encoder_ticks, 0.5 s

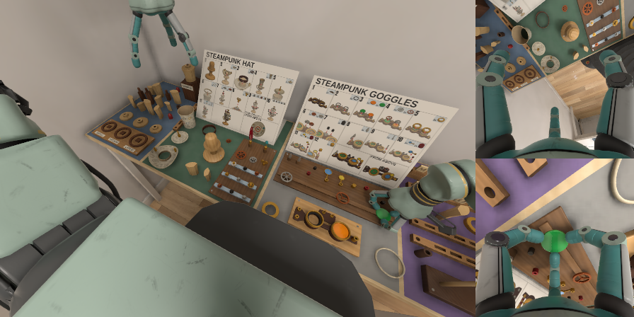R joints 79 54 -98 102 -126 89 85, 473 -311 817, 0 0 -100, -47 88 0, 37, tips 0 -27 133, 23 13 132, -23 13 132. L joints -20 142 13 87 -70 96 -111, 450 418 1184, 0 0 -100, 0 -100 0, 142, tips 0 82 147, 71 -41 147, -71 -41 147. Torso joints 359. Base. Head 26 53. Camera 91 33 1385, 53 27 -80, 45 -90 0
2943,2664,936,3205,609,3059,3019,37,0,-27,133,23,13,132,-23,13,132,1819,3662,2191,3035,1256,3141,783,142,0,82,147,71,-41,147,-71,-41,147,359,0,0,2048,2349,2654

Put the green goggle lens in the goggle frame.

2975,2670,934,3227,617,3087,3018,22,0,-23,131,19,10,129,-18,11,129,1819,3661,2190,3036,1256,3140,784,142,0,82,147,71,-41,147,-71,-41,147,360,0,0,2048,2349,2654
